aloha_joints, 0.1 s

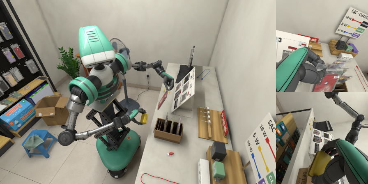R joints 0 49 -23 131 81 -35 -86, 377 -40 980, 64 42 -64, -23 91 36, 71, tips 15 3 124, 21 89 125, 4 90 125, -12 90 122, -27 85 109. L joints 30 57 -13 126 61 -62 86, 501 160 1163, 24 -79 -56, -93 -35 9, 0, tips 14 -42 123, 20 -54 125, 4 -52 124, -10 -43 56, -22 -42 51. Torso joints 324. Base. Camera 720 -670 1828, -39 67 -63, 88 47 -5
[0.524, 0.996, -0.231, 2.200, 1.059, -1.086, 1.500, 0.00, 0.014, -0.042, 0.123, 0.020, -0.054, 0.125, 0.004, -0.052, 0.124, -0.010, -0.043, 0.056, -0.022, -0.042, 0.051, -0.003, 0.847, -0.409, 2.290, 1.421, -0.613, -1.498, 0.74, 0.015, 0.003, 0.124, 0.021, 0.089, 0.125, 0.004, 0.090, 0.125, -0.012, 0.090, 0.122, -0.027, 0.085, 0.109, 0.324, 0.000, 0.000, 0.000]

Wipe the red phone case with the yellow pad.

[0.408, 1.054, -0.149, 2.140, 1.147, -1.082, 1.516, 0.00, 0.019, -0.063, 0.114, 0.021, -0.041, 0.120, 0.005, -0.043, 0.119, -0.010, -0.043, 0.055, -0.021, -0.042, 0.051, 0.007, 0.838, -0.419, 2.289, 1.403, -0.617, -1.483, 0.58, 0.014, 0.018, 0.124, 0.021, 0.081, 0.125, 0.004, 0.086, 0.125, -0.012, 0.087, 0.122, -0.027, 0.085, 0.109, 0.324, 0.000, 0.000, 0.000]
